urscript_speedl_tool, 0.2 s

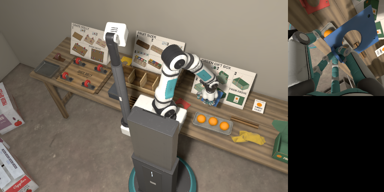R 345 1387 1034, 7 99 15, 88 0 -47, 49, tips 0 -70 147, 11 -4 148, 10 10 148, -10 10 148, -8 -5 146. Base. Camera 1653, -5 78 62, 100 7 0

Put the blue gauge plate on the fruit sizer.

speedl(in_tool([0.032, -0.046, -0.003, 0.00, 0.00, 0.00]), a=5)
rq_move(199)
set_thumb([0.000, 0.000, 0.000])
set_index([0.000, 0.000, 0.000])
set_middle([0.000, 0.000, 0.000])
set_ring([0.000, 0.000, 0.000])
set_little([0.000, 0.000, 0.000])
set_base([0.000, 0.000, 0.00])
